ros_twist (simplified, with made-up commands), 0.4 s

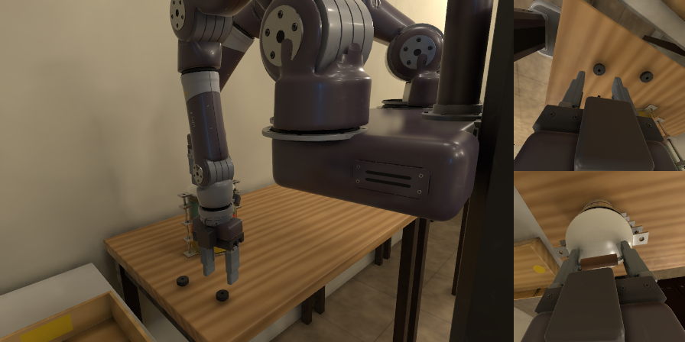R 507 0 207, 0 0 -100, -13 -99 0, 77. L 308 152 67, 1 0 -100, 98 18 0, 52. Base. Camera -151 535 444, 65 -72 -26, -75 -66 -3

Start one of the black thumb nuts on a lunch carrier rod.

right_twist: {linear: {x: 0.000, y: 0.001, z: -0.005}, angular: {x: 0.00, y: 0.00, z: 0.00}}
right_gripper: {position: 0.067}
left_twist: {linear: {x: 0.000, y: 0.000, z: 0.000}, angular: {x: 0.00, y: 0.00, z: 0.00}}
left_gripper: {position: 0.052}
cmd_vel: {linear: {x: 0.000, y: 0.000}, angular: {z: 0.000}}
